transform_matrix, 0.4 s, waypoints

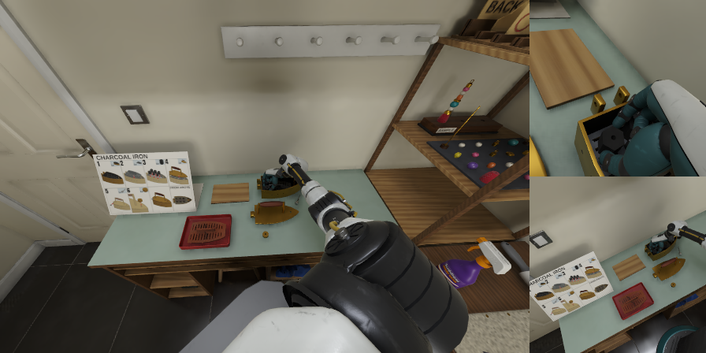R 504 -470 54, 3 34 -94, 100 3 4, 18, tips 15 24 124, 16 69 125, 6 44 68, -10 42 60, -22 40 55. Base. Camera 52 -59 761, 53 -46 -72, -66 -75 0
matrix: -0.047 0.998 0.031 0.504 0.939 0.033 0.342 -0.470 0.340 0.045 -0.939 0.054; gripper: 0.018; thumb: 0.015 0.024 0.124; index: 0.016 0.069 0.125; middle: 0.006 0.044 0.068; ring: -0.010 0.042 0.060; little: -0.022 0.040 0.055
base: 0.000 0.000 0.000

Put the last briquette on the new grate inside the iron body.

matrix: -0.010 0.999 0.042 0.490 0.969 -0.001 0.248 -0.497 0.248 0.043 -0.968 0.107; index: 0.015 0.070 0.125; middle: 0.006 0.043 0.073; ring: -0.010 0.042 0.064; little: -0.022 0.040 0.058
